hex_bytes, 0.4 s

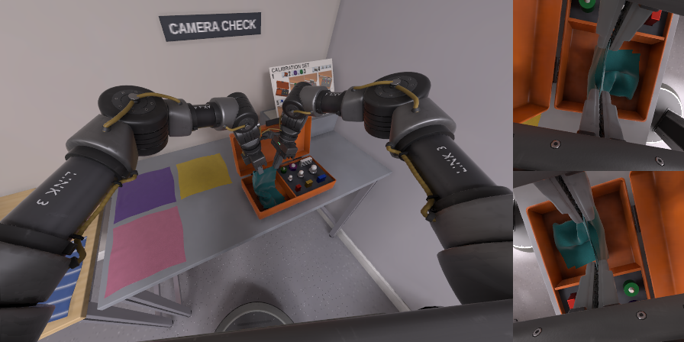R 81 496 513, -24 97 -10, -39 0 92, 3. L 15 496 482, 23 97 10, 39 1 -92, 2. Base. Head -5 46. Camera 660, 0 72 69, 100 0 0

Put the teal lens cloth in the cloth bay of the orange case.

7C39259157E3806802F257AF6E59158177F180AFFF800800800800800
